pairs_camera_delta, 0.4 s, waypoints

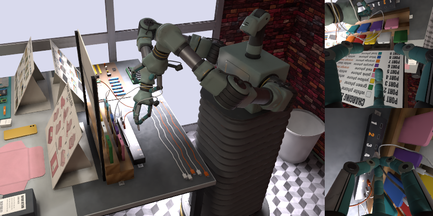R -111 62 1541, -24 95 19, -95 -19 -25, 1, tips 0 -7 146, 8 5 147, -9 5 147. L -62 -95 1279, -36 62 70, 51 75 -41, 62, tips 0 39 140, 34 -19 141, -34 -19 140. Base. Camera 1116, 3 -81 -59

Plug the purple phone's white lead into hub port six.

R: position x=-56 y=-2 z=+68 rotation rx=+18.1 ry=-1.7 rz=+4.4 grip=-1 thumb thumb_x=+0 thumb_y=+6 thumb_z=-3 index index_x=-11 index_y=-7 index_z=-7 middle middle_x=+9 middle_y=-5 middle_z=-5 | L: position x=+11 y=-17 z=-29 rotation rx=-5.4 ry=+1.7 rz=+3.7 grip=+1 thumb thumb_x=+0 thumb_y=+0 thumb_z=+1 index index_x=+0 index_y=+0 index_z=+0 middle middle_x=+0 middle_y=+0 middle_z=+0 | base forward=+0 left=+0 turn_left=+0.0
